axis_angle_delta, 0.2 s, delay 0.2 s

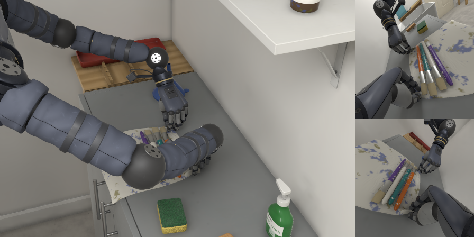R 552 -95 16, 0 1 -100, 18 98 1, 2, tips 15 33 126, 21 49 125, 4 50 126, -12 48 122, -28 49 110. L 553 112 15, 1 -1 -100, -17 98 -1, 4, tips 15 -34 124, 21 -52 125, 4 -53 125, -13 -48 122, -28 -49 110. Base. Camera 92 -1164 1067, 29 75 -60, 94 -35 1

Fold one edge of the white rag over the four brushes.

right position: -0.1 0.0 -0.6; rotation: 0.69 0.68 0.26 0.3; gripper: 0.0; thumb: 0.2 2.5 -0.9; index: -0.2 -1.0 -0.5; middle: 0.1 -0.8 -0.4; ring: 0.0 0.0 0.0; little: 0.0 -0.1 0.0
left position: 0.0 0.2 -0.6; rotation: 0.18 0.98 -0.02 0.3; gripper: 0.0; thumb: 0.0 -1.0 0.1; index: 0.0 0.5 -0.1; middle: 0.0 0.6 0.0; ring: 0.0 0.1 0.0; little: 0.0 0.1 0.0
base: 0.0 0.0 0.0
